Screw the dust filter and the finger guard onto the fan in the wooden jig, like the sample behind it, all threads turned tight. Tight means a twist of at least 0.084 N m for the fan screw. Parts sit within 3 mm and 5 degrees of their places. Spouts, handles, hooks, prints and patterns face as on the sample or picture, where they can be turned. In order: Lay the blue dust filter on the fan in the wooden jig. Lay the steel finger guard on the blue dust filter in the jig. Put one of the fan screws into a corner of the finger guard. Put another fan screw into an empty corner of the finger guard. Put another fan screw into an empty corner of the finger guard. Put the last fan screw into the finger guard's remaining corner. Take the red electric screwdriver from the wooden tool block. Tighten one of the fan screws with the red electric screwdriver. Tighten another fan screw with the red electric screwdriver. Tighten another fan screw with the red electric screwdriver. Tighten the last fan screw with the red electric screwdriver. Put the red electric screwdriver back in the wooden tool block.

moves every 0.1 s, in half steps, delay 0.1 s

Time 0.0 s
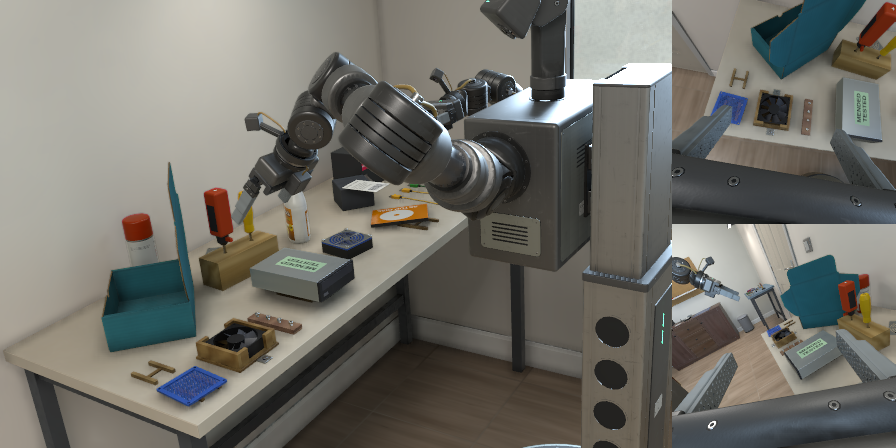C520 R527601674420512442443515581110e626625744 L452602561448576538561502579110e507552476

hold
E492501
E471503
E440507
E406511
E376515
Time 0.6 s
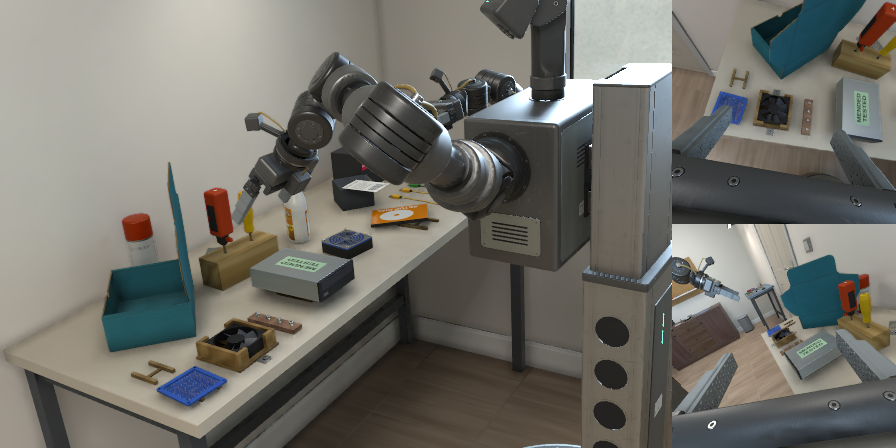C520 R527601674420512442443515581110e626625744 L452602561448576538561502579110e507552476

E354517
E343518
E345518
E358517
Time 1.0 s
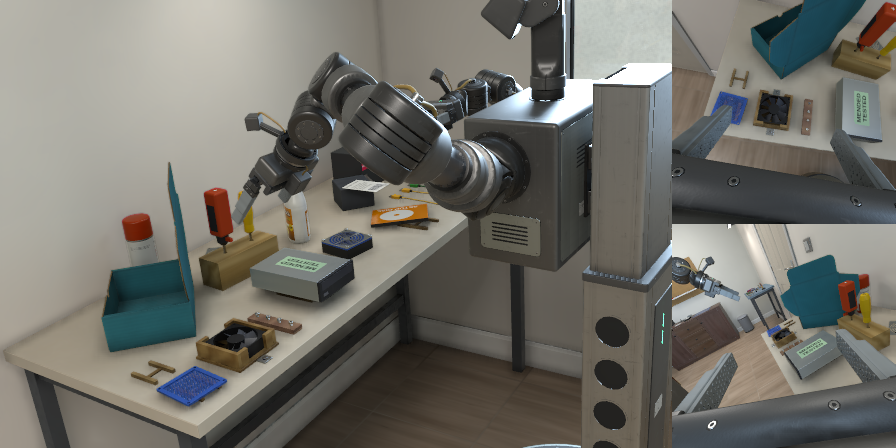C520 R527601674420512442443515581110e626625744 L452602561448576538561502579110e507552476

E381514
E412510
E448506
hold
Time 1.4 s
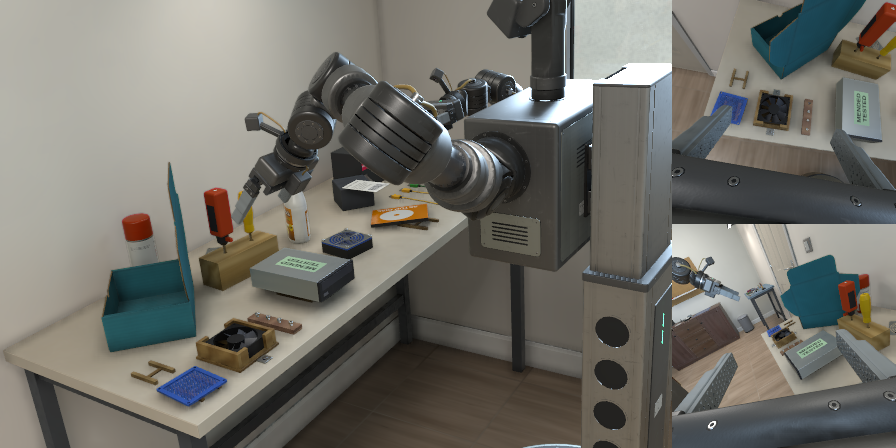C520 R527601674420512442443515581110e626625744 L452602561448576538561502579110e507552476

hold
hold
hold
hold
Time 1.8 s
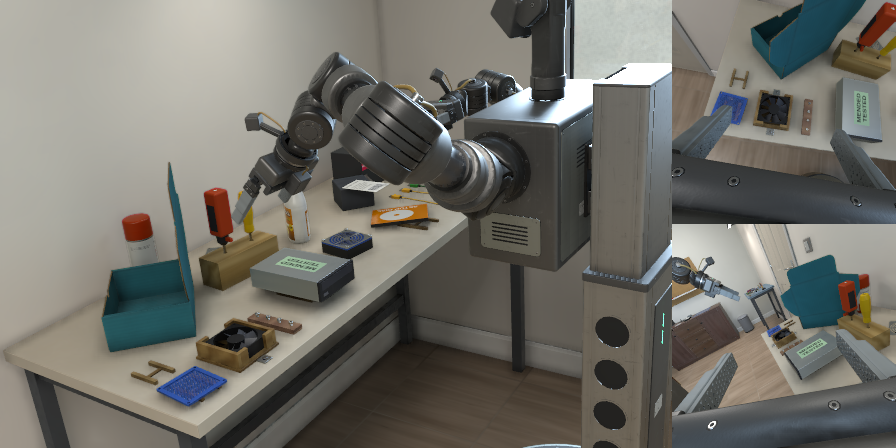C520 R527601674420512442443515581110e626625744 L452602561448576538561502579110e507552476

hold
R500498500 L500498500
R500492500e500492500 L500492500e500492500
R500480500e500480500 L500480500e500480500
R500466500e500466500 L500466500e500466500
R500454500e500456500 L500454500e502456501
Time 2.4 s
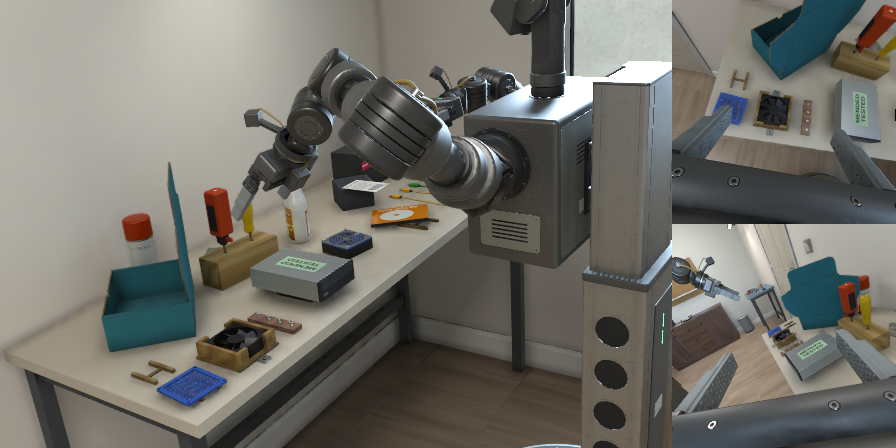C520 R527597674420512442443515581110e626621744 L452599561448576538561502579110e507549476

R500444500e496446503 L500444500e504448500
R500442500e496446503 L500442500e504448500
R500448500e497450501 L500448500e502450501
R500452500e500454500 L500452500e500452500
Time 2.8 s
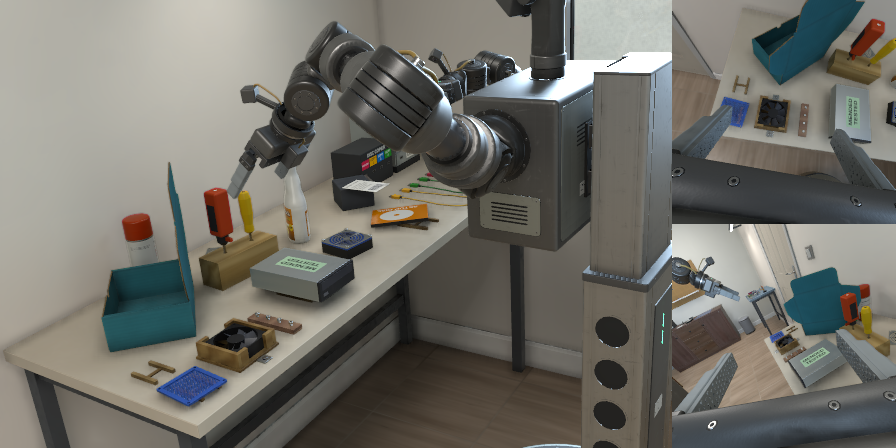C520 R527587674420512442443515581110e625611745 L452588561448576538561502579110e508539477

R500454500e501454498 L500454500e500454500
R500452500e502452501 L500452500e500454500
R503456499e503456499 L500456500e498456499
R503458499e503456499 L500456500e498456499
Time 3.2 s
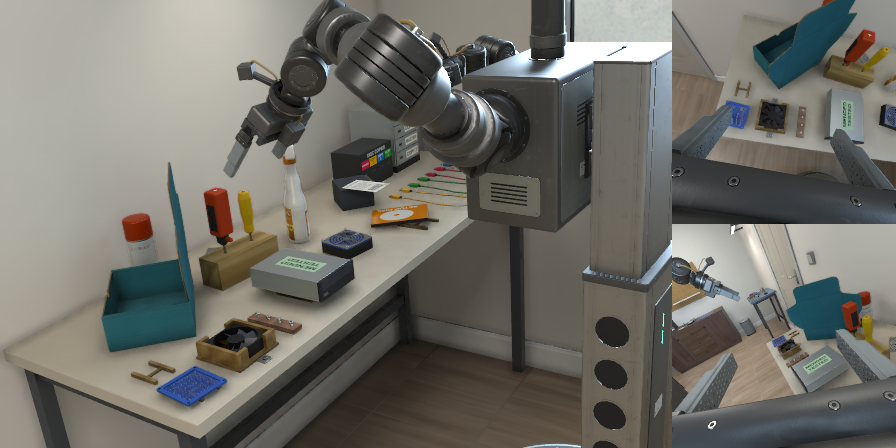C520 R527578674420512442443515581110e626602745 L452579561448576538561502579110e508530477

R500454500e500454500 L500454500e500452500
R500454500e500454500 L500454500e500452500
R500452500e500452500 L500452500e500452500
R500454500e500454500 L502454501e498454499
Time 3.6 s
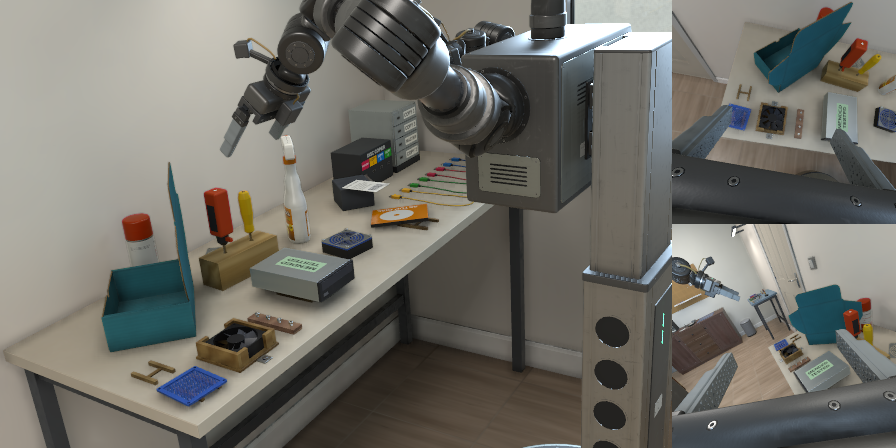C520 R527569674420512442443515581110e626594745 L452571561448576538561502579110e508521477

R500454500e500454500 L502454501e500454500
R500460500e503460499 L500460500e498458499
R500470500e506468496 L500470500e495466497
hold
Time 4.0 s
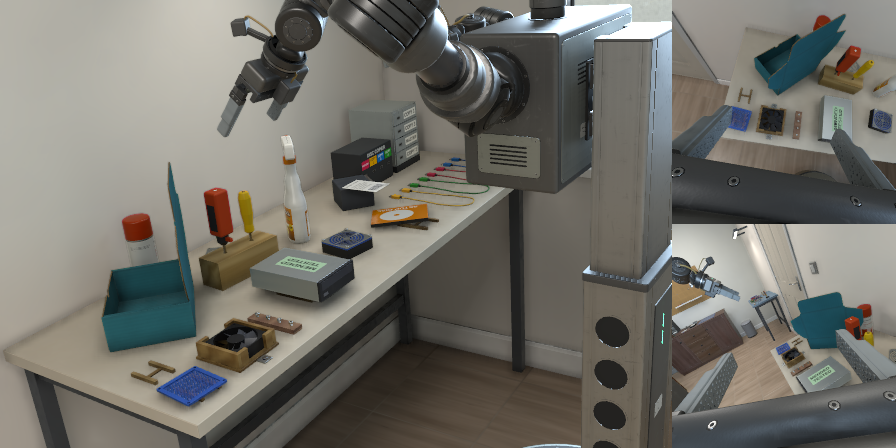C520 R527561674420512442443515581110e626586745 L452563561448576538561502579110e507513477

hold
hold
hold
hold
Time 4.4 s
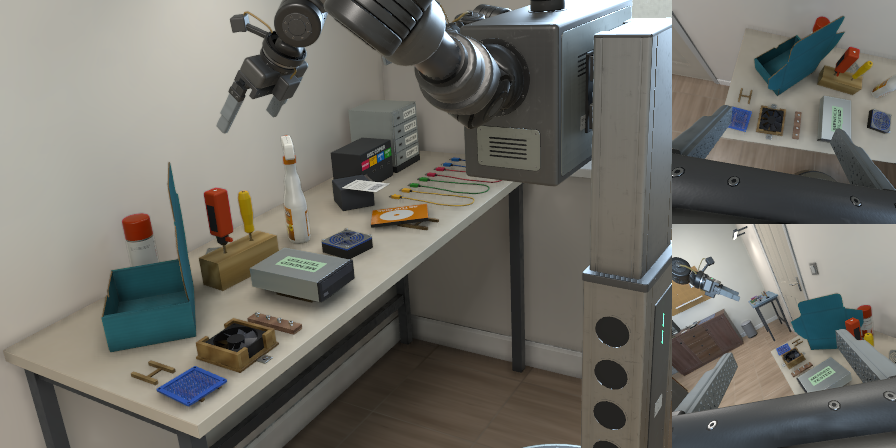C520 R527561674420512442443515581110e626585744 L452563561448576538561502579110e507513476

hold
B500500502
B501500508
B503500517
B505500528
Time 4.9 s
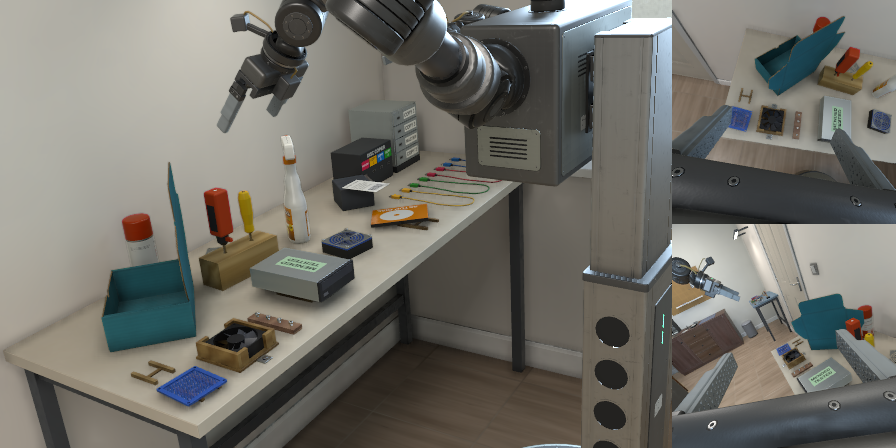C520 R526561673420512441442515580110e623585745 L453562560447576537560502580110e509513475

L499500497 B507500538
B508500547
R498498496 B509500554
L499500497 B510501562
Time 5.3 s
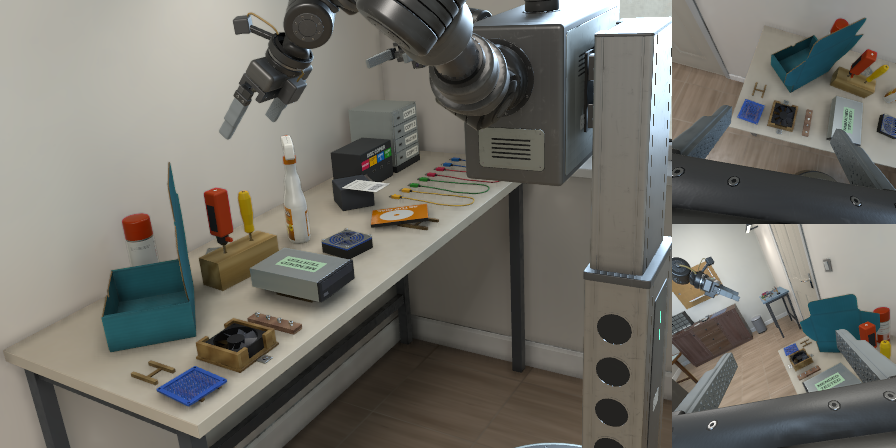C520 R514561666428512432434515573110e600585749 L455562545443576531550502586110e522513466

B511501569
L500500497 B513501574
R498500499 B514501577
B514501581
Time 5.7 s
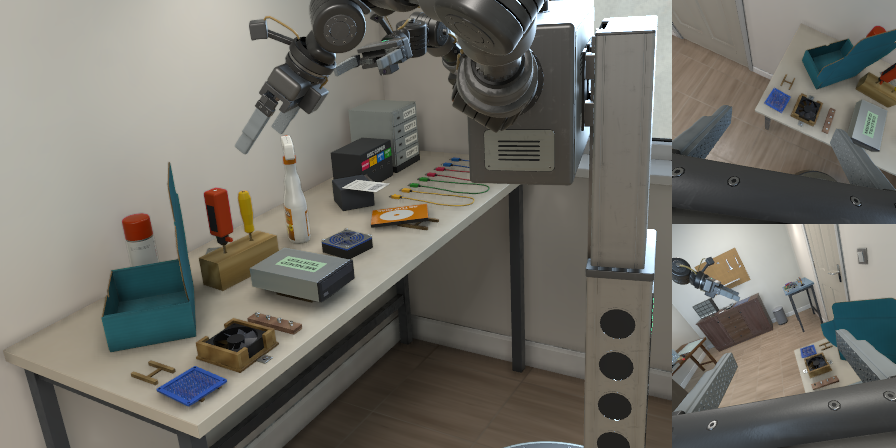C520 R497561650443512419420515558110e563585748 L463562519438576519532502595110e546513456

B514501583
B514501584
B514501585
L502500499 B514501584
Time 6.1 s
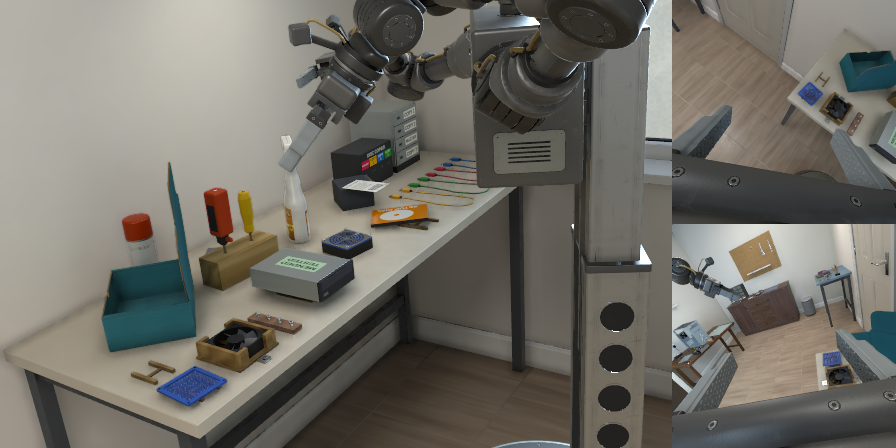C520 R481561627464512407408515537110e521585738 L480562492436576504508502600110e576513450

B514501581
B513501576
B512501572
B511501566
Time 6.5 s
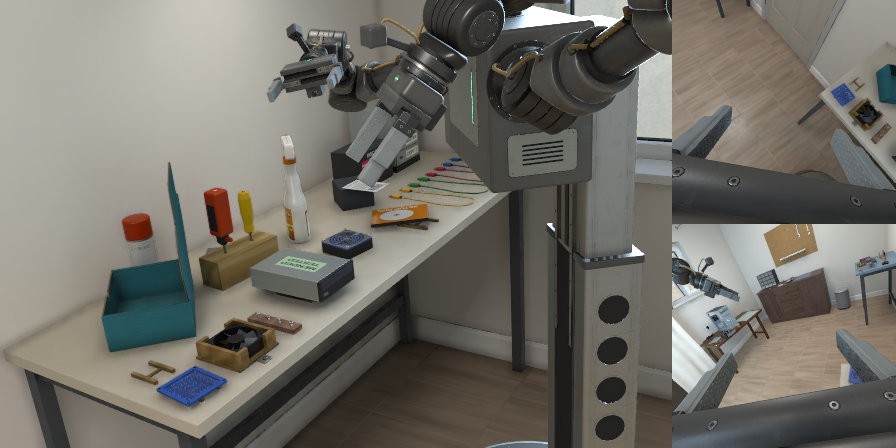C520 R471561602486512402402515515110e485585720 L501562470436576489485502599110e604513452

B510501559
R500500502 L500498502 B509501552
B507501543
L498498502 B506501534
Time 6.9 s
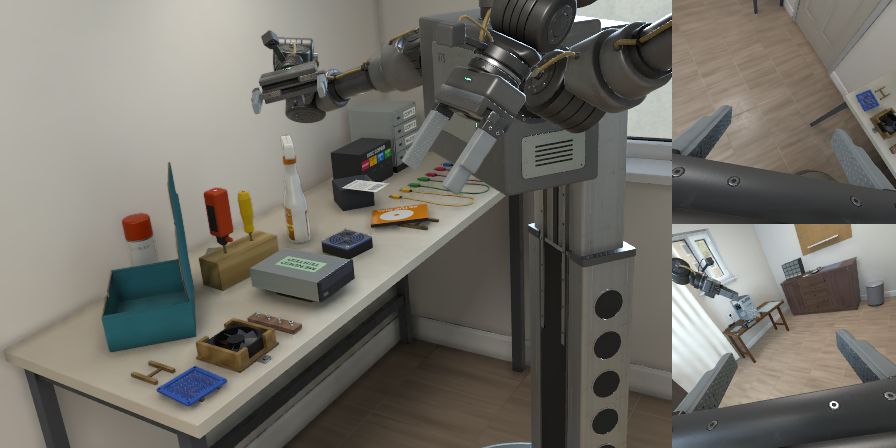C520 R468561583503512401401515499110e464585703 L519562458439576478469502595110e622513456

B504501524
R500498504 B503500515
R500500504 L496500502
hold
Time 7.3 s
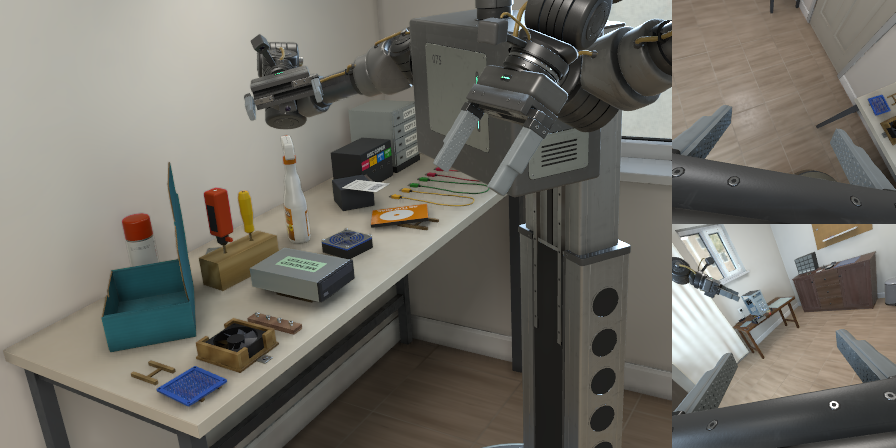C520 R467561576509512401401515493110e457585698 L527562454441576475463502593110e627513458

hold
hold
hold
R494520494504504502500
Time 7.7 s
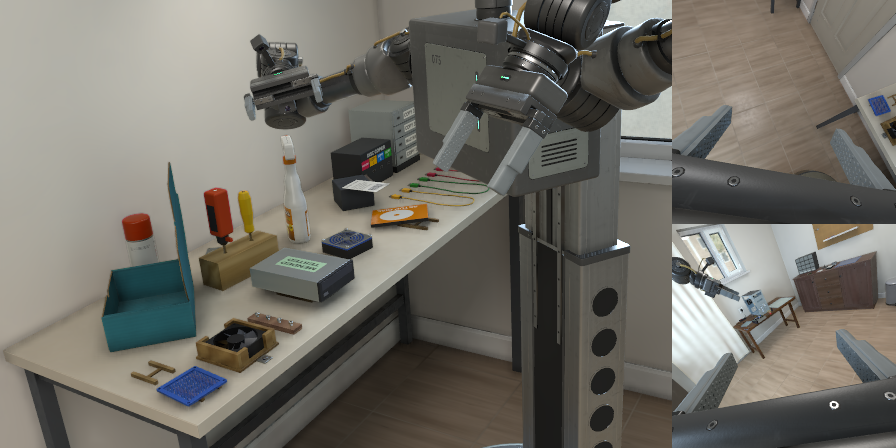C520 R467561576509512401401515493110e458585698 L526562455441576475463502593110e627513458

R485542489510508501500
R473572484516512501500
R462592478522516503500
R456608473526518502500
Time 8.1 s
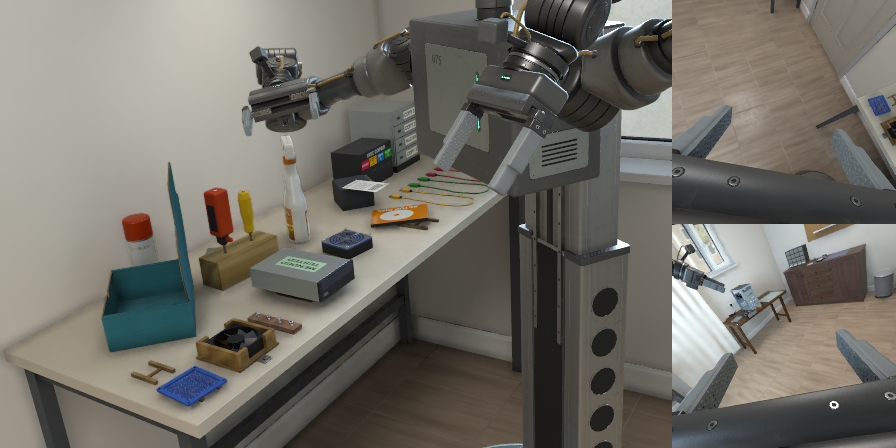C520 R463572574502521402401514501110e457588695 L526562455441576475463502593110e627513458

R452614471528520502500
R450614469528520500500
R448614469528520500500
R448612469530520500500
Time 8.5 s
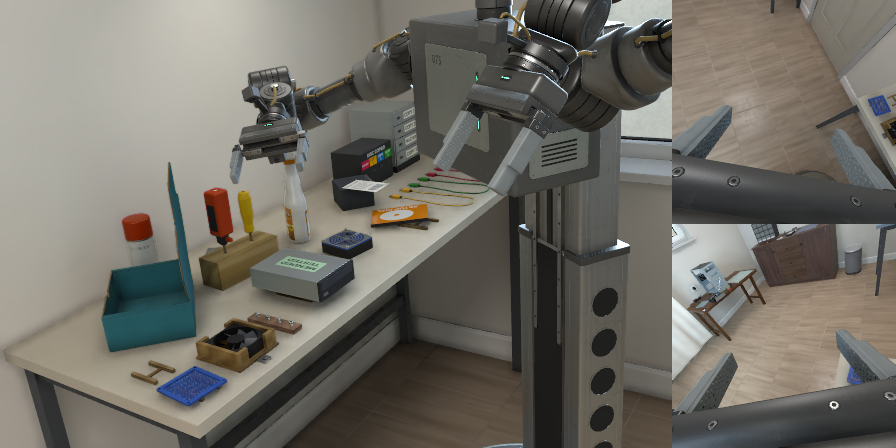C520 R454594568490538408402512516110e456594687 L526562455441576475463502593110e627512458

R446610468530520498500
R444608466530522498500
R441606464528522496500
R439604464528522496500
